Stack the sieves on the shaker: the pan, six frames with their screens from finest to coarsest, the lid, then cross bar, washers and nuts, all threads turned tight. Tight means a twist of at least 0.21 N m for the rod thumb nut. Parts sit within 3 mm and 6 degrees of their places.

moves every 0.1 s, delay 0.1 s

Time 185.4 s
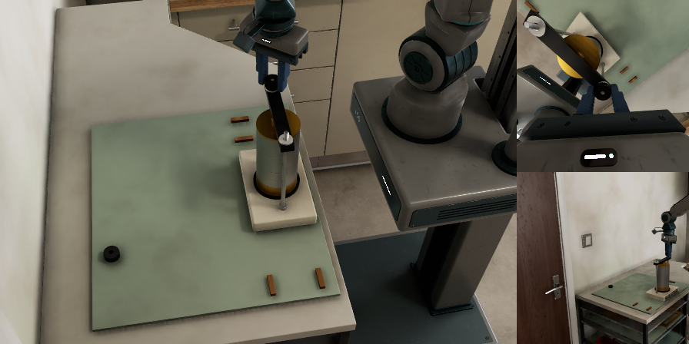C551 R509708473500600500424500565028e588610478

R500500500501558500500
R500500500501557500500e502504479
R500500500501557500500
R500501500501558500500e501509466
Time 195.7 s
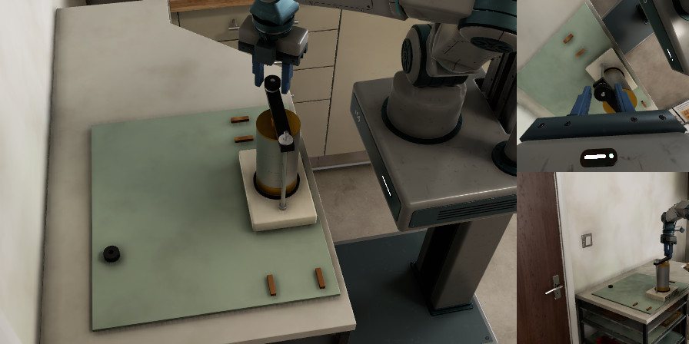C551 R509709473500600500599500483040e586628436

R500499500500443500500
R500500499500443500500e507475545
R500500500499442500500
R500500501499442500500e503481546
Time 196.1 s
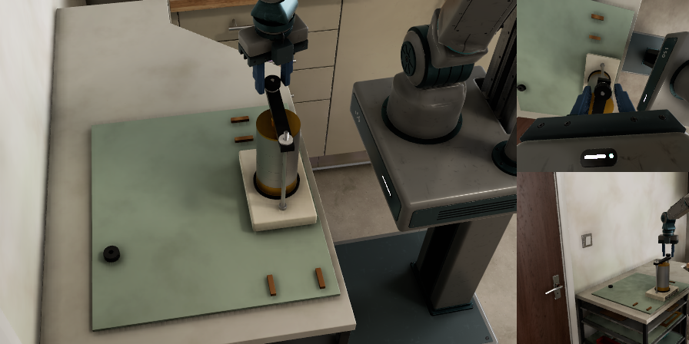C551 R509709473500600500585500553040e588619450

R500500501500443500500
R500499500500443500500
R500499500500443500500e498491533
R500500501500443500500
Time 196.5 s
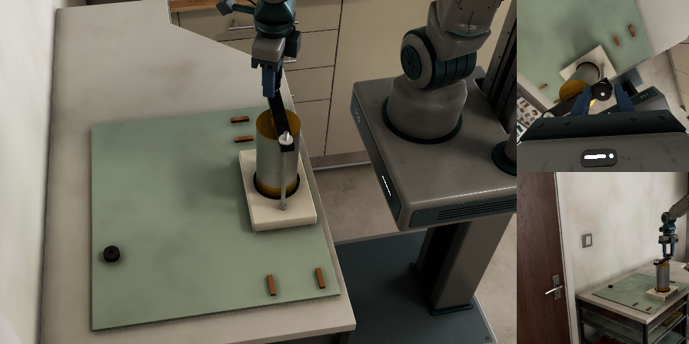C551 R509709473500600500517500599040e588612469

R500500500500443500500e498496520
R500500499500442500500
R500499500500442500500
R500500500500442500500e499499509
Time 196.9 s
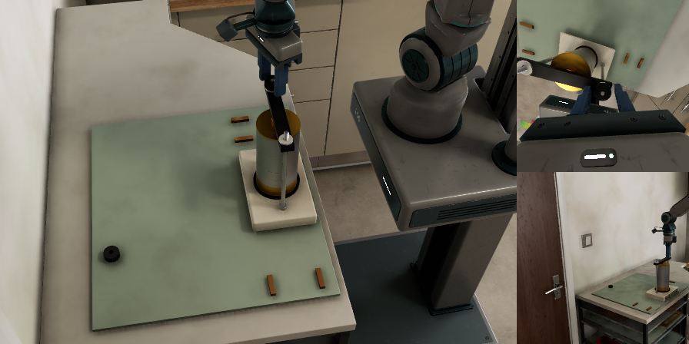C551 R509709473500600500430500572040e587610480

R500500500500443500500
R500500500500443500500
R500500500500442500500
R500500500500442500500
